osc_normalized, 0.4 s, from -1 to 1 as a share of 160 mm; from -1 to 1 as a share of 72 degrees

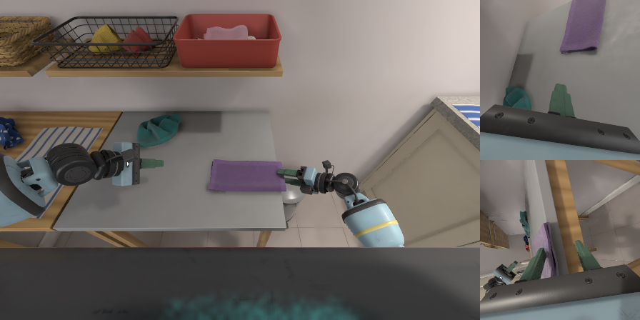R 512 -165 -9, 46 78 -43, 0 -48 -88, 57. L 477 253 119, 52 -51 -68, -79 0 -61, 0. Base. Head 0 52. Camera 130 0 581, 62 0 -79, 0 -100 0

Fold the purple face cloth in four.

[-0.011, 0.061, 0.066, 0.000, 0.000, 0.000, 0.14, 0.000, 0.000, 0.000, 0.000, 0.000, 0.000, 1.00, 0.000, 0.000, 0.000, 0.000, 0.000]
